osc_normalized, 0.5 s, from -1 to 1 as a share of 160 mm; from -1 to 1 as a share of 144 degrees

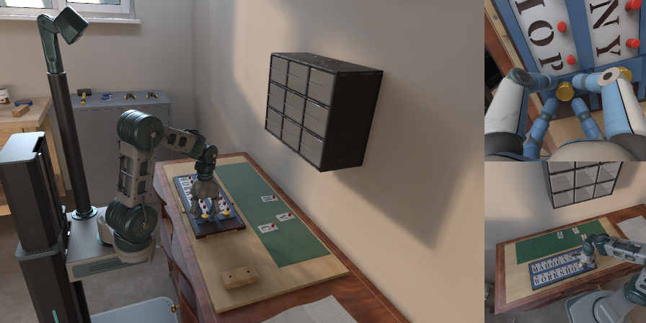R 368 -7 61, 0 0 -100, 48 -88 0, 36, tips 0 -28 157, 27 0 157, 0 28 158, -28 0 158. Base. Camera 91 -989 775, 36 83 -43, 93 -37 4

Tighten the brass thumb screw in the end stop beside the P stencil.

[0.000, 0.000, 0.000, 0.002, 0.003, 0.446, 0.55, 0.000, 0.000, 0.000, 0.000, 0.000, 0.000, 0.000, 0.000, 0.000, 0.000, 0.000, 0.000, 0.000, 0.000, 0.000]
